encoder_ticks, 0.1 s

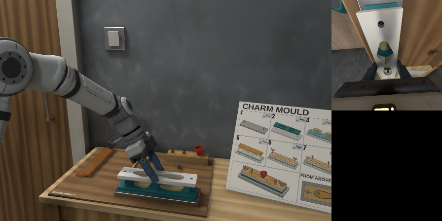R joints -12 18 105 -37 54 94, 594 2 82, 24 -45 -86, 88 48 0, 55. Torso joints 321. Base. Camera 50 -509 498, 72 63 -28, 66 -75 0
1913,2249,3239,1629,2666,3121,55,321,0,0,2048

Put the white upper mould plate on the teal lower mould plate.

1914,2251,3239,1629,2664,3121,46,322,0,0,2048
